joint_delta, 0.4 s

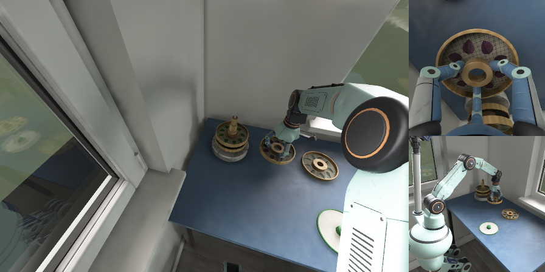R joints -2 34 80 0 56 -132, 559 19 861, 0 0 -100, -69 72 0, 51, tips 0 -33 146, 29 17 146, -29 17 146. Torso joints 190. Base. Camera 54 229 1437, 64 16 -75, 24 -97 0

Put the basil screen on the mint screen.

R461461434491608374485t500526489i468481483m531481483 B500500500
